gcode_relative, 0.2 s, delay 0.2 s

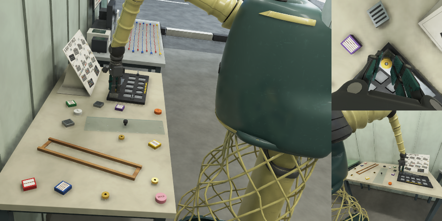R 743 -350 70, 0 0 -100, 63 -78 0, 33. Base. Camera 232 1157 835, 12 -87 -48, -97 -20 13

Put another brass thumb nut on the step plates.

G91 G1 X-0.1 Y1.1 Z5.7 A0.0 B0.0 C0.0 S32.3
